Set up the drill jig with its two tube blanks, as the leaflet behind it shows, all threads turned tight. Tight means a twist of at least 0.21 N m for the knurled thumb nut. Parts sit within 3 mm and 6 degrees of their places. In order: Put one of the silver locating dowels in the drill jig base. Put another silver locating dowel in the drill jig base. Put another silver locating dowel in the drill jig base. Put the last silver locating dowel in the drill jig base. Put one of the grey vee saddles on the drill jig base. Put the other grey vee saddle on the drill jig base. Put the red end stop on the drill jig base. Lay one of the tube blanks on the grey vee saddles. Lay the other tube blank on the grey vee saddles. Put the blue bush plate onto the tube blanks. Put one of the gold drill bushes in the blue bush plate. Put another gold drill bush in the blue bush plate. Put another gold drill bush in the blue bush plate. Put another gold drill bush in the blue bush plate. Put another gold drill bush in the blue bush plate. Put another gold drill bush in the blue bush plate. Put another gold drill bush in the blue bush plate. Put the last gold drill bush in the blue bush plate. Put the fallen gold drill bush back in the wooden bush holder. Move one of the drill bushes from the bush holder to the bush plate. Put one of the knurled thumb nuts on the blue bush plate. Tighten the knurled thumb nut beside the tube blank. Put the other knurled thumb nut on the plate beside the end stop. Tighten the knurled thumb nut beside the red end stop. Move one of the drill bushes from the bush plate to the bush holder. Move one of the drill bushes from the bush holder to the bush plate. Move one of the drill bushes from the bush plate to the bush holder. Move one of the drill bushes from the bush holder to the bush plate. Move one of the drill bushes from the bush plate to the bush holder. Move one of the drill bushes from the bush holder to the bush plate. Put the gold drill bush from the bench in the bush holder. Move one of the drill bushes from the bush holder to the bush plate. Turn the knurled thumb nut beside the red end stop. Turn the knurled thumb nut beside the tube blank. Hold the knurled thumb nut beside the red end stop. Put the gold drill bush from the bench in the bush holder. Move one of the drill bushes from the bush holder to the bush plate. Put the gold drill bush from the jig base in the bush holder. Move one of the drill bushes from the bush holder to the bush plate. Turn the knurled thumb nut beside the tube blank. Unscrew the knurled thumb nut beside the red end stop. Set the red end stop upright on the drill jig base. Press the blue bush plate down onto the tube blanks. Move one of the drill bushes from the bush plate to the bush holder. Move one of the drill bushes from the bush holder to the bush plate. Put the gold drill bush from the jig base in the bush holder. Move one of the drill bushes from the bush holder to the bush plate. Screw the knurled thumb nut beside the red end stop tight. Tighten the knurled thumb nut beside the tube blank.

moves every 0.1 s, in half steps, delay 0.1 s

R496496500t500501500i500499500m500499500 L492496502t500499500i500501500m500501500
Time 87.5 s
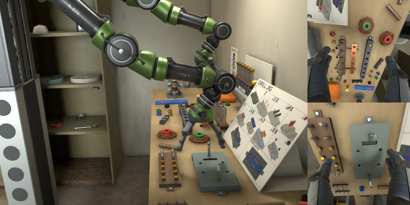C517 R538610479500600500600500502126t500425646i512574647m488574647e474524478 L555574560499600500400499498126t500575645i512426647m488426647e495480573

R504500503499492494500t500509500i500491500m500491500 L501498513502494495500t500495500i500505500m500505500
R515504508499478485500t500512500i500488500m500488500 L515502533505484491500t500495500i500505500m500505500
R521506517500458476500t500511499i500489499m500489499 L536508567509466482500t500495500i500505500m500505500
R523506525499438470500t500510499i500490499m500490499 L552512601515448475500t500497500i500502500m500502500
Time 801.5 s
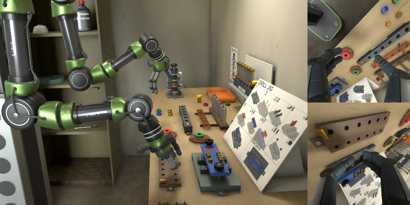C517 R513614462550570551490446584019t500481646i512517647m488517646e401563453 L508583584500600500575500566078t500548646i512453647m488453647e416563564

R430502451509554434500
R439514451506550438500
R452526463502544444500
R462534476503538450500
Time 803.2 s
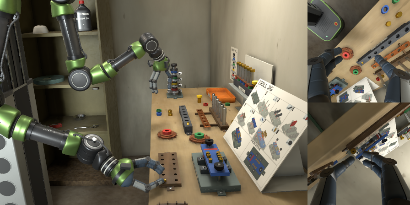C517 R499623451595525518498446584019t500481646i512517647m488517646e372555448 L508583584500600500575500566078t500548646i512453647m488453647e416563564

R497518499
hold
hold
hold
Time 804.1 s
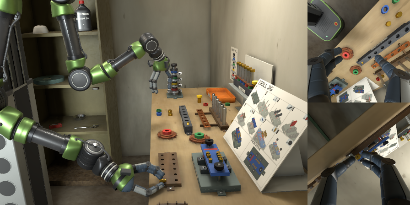C517 R499627451595524519497446584015t500483646i512515647m488515646e374556449 L508583584500600500575500566078t500548646i512453647m488453647e416563564

Rt500505500i500494499m500495500
Rt500500499i500499499m500495500
Rt500500499m500495500
Rm500495500
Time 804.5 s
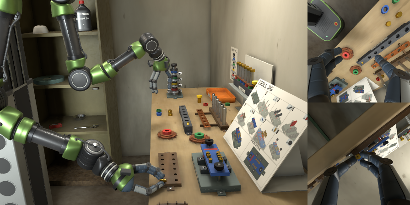C517 R499626451595524519497446584006t500487646i512511647m488509647e374556449 L508583584500600500575500566078t500548646i512453647m488453647e416563564

Rt500505499i500496499m500499499
Rt500508498i500494498m500498498
Rt500509497i500492498m500498498
Rt500507497i500491497
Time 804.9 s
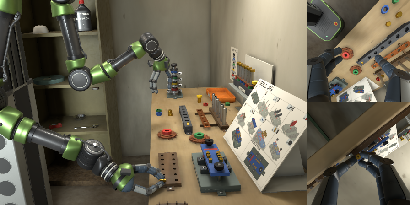C517 R499627451595524519497446584003t500489645i512512647m488505646e374556449 L508583584500600500575500566078t500548646i512453647m488453647e416563564

hold
Rt500505498i500490496
hold
hold
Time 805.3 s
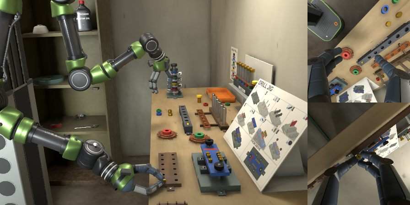C517 R499627451595524519497446584001t500490645i512512647m488504645e374556449 L508583584500600500575500566078t500548646i512453647m488453647e416563564

R500488500t500502500i500491497m500501501
R498478501t500501500i500493497m500502501
R498476501m500502501
Ri500494498
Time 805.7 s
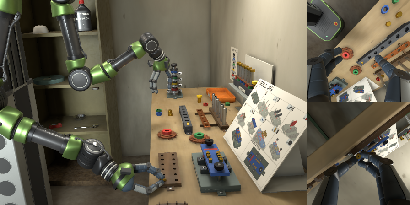C517 R499625451595524519497446584002t500489645i512512647m488504645e374555449 L508583584500600500575500566078t500548646i512453647m488453647e416563564

hold
hold
hold
hold
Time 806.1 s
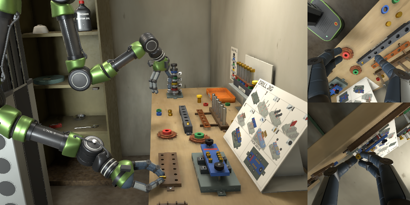C517 R499623451595524519497446584003t500488646i512512647m488506646e373555449 L508583584500600500575500566078t500548646i512453647m488453647e416563564

Rm500503500
hold
hold
Rm500503500
hold
Rm500503500
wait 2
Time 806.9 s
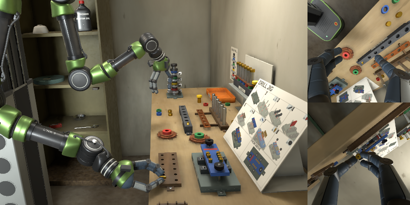C517 R499623451595524519497446584006t500488646i512512647m488511646e373555449 L508583584500600500575500566078t500548646i512453647m488453647e416563564

hold
Rm500503500
hold
Rm500503500
Rm500504500
Rm500504500
Rm500504500
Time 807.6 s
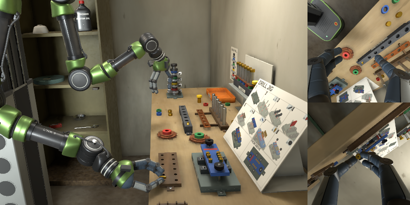C517 R499623451595524519497446584008t500488646i512512647m488516646e373555449 L508583584500600500575500566078t500548646i512453647m488453647e416563564

Rm500504501
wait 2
Rm500504500
hold
Rm500504500
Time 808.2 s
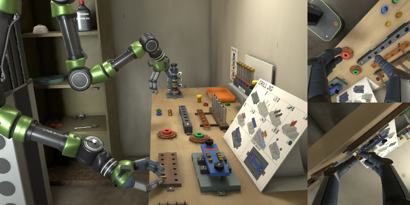C517 R499623451595524519497446584011t500488646i512512647m488521646e373555449 L508583584500600500575500566078t500548646i512453647m488453647e416563564

Rm500504500
Rm500504500
Rm500504500
hold
hold
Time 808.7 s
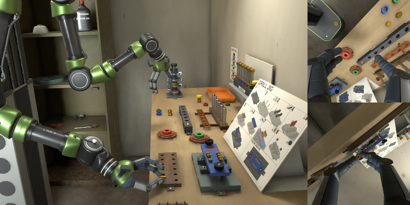C517 R499623451595524519497446584014t500488646i512512647m488528646e373555449 L508583584500600500575500566078t500548646i512453647m488453647e416563564

hold
R505474502
R515450504499500503500
R539430513499492507500
R558426519496484515500
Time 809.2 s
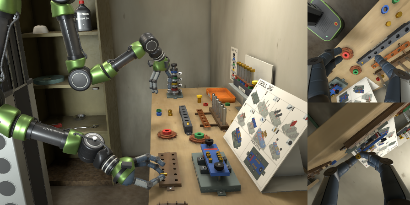C517 R501620452595525519497446584014t500488646i512512647m488528646e372555449 L508583584500600500575500566078t500548646i512453647m488453647e416563564

R562438519496472524500
R554454516492462530500
R543468511489456534500
R541474512486446540500
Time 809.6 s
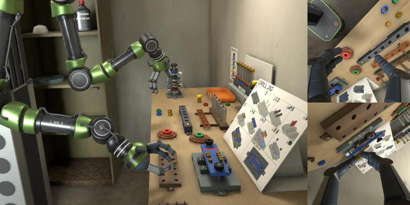C517 R509611454588537531493447585014t500488646i512512647m488528646e376556452 L508583584500600500575500566078t500548646i512453647m488453647e416563564

R544476514480438547500
R551474518475428550500
R554474521468424550500
R556476520463424548500
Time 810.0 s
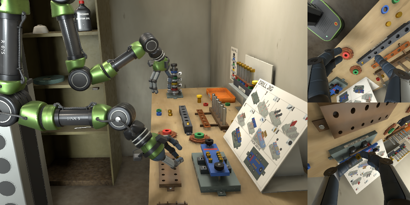C517 R516608457563559550478453585014t500488646i512512647m488528646e389560455 L508583584500600500575500566078t500548646i512453647m488453647e416563564

R556478520460424546500
R557480522456426543500
R557482522452426538500
R558484524447426534500
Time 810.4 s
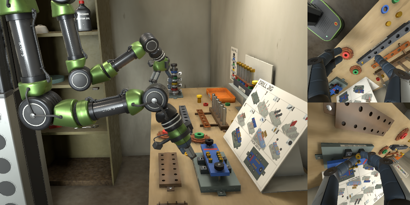C517 R525606460525581552455462581014t500488646i512512647m488528646e414563452 L508583584500600500575500566078t500548646i512453647m488453647e416563564

R556488525445426528500
R557490526442426523500
R555494527441428519500
R555498527440428513500
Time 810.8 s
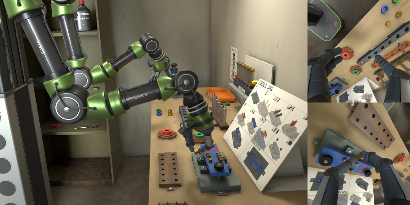C517 R533605463494595530430475567014t500488646i512512647m488528646e436560453 L508583584500600500575500566078t500548646i512453647m488453647e416563564

R550502527442430508500
R544508523445436501500
R534512520453444498500
R522518514465458497500
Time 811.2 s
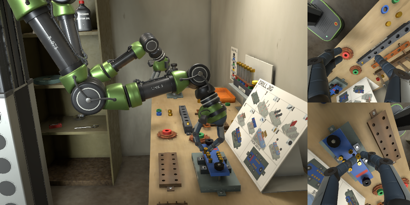C517 R541606466485599496411488543014t500488646i512512647m488528646e448555459 L508584585500600500575500566078t500548646i512453647m488453647e416563564

R512522507476470496500
R505518502
hold
hold
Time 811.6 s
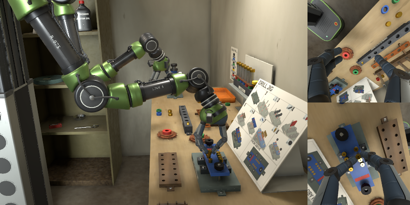C517 R543609467488597480405494529014t500488646i512512647m488528646e449555462 L508583585500600500575500566078t500548646i512453647m488453647e416563564

hold
hold
R498510501
R498520501
R498520501
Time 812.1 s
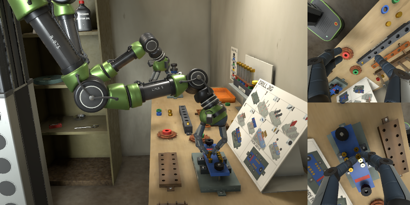C517 R543610467488597480404495529014t500488646i512512647m488528646e449555462 L508583585500600500575500566078t500548646i512453647m488453647e416563564

R500512500499500498500
R498506501498500492500
R496504500498500486500
R494502501496500482500
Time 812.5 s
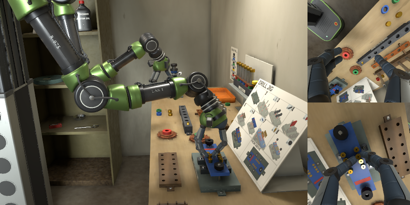C517 R544612467489597480404495529014t500488646i512512647m488528646e449555462 L508583585500600500575500566078t500548646i512453647m488453647e416563564

R491502500497500484500
hold
R496500500499498494500
hold
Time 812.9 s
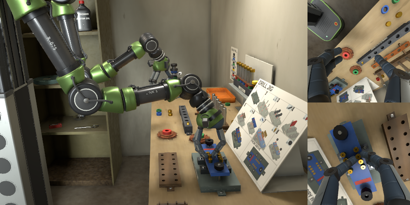C517 R543613467497597478404504529014t500488646i512512647m488528646e444557462 L508583585500600500575500566078t500548646i512453647m488453647e416563564

hold
hold
hold
Rt500497499i500503499m500505500
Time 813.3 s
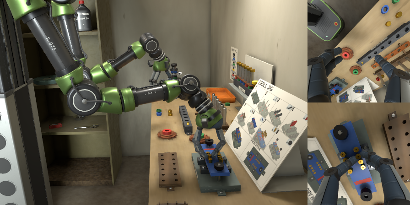C517 R543613467499597478404505528014t500488646i512512647m488528646e443557461 L508584585500600500575500566078t500548646i512453647m488453647e416563564

hold
R497500499t500497499
Rt500496500i500504501
Rt500496501i500504501
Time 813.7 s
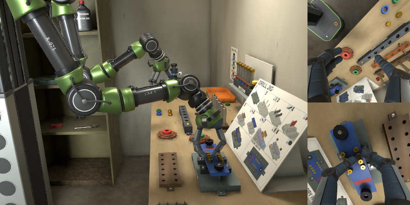C517 R543613467499597478404505528021t500485645i512514646m488532646e443557461 L508583585500600500575500566078t500548646i512453647m488453647e416563564

Rt500498501i500503500
hold
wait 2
R497484499
R497472499
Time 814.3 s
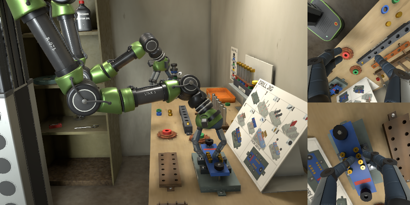C517 R543613467499597478404505528026t500482646i512518647m488533646e443557461 L508583585500600500575500566078t500548646i512453647m488453647e416563564

R497460499
R497458499
R497466499
hold
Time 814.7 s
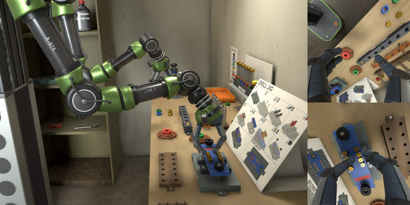C517 R543608467499597478404505528026t500482646i512518647m488533646e443557461 L508583585500600500575500566078t500548646i512453647m488453647e416563564

R498490501500502500500
R500496500
hold
hold
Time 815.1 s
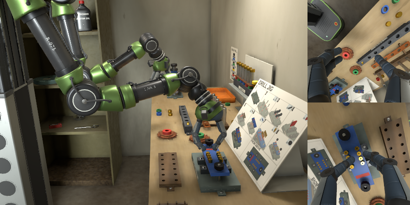C517 R543606467499597478404505528026t500482646i512518647m488533646e443557461 L508583585500600500575500566078t500548646i512453647m488453647e416563564

R501494517504496500500t500492500i500507500m500492500
R505488539511490499500t500487500i500512500m500497500
R510484573518482500500
R514482595524476500500
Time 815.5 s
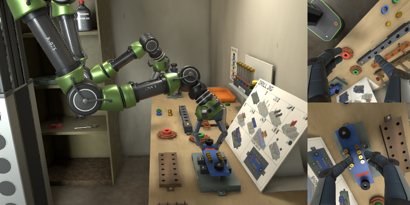C517 R543605469499598479404505527033t500476646i512523647m488529646e444557462 L508583584500600500575500566078t500548646i512453647m488453647e416563564

R516488605527474501500
R515500603527476501500
R513522580522480501500
R508542554519484502500
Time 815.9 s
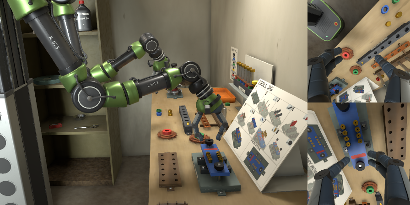C517 R546604484501600492401502515043t500469646i512529647m488530646e446555464 L508583585500600500575500566078t500548646i512453647m488453647e416563564

R503544530
R501534513
R499520503
R498512501
